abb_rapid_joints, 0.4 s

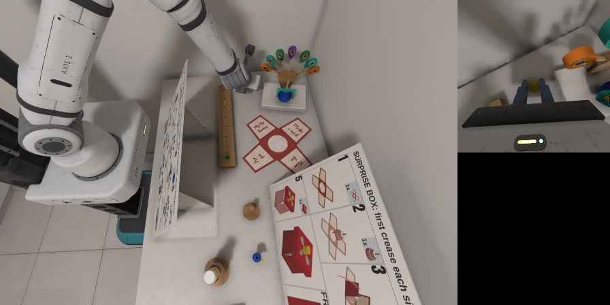R joints -23 41 116 106 28 -144, 549 316 35, 25 59 -77, 92 -39 0, 23. Torso joints 485. Camera 504 -273 636, -6 44 -90, 100 -1 -7
MoveAbsJ [-23.0,41.1,116.0,105.6,27.8,-144.2], vmax, fine, tool0;
g_MoveTo 23.1;
Set_torso [485.1];

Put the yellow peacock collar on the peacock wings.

MoveAbsJ [-17.5,34.3,113.2,89.1,24.5,-122.6], vmax, fine, tool0;
g_MoveTo 19.5;
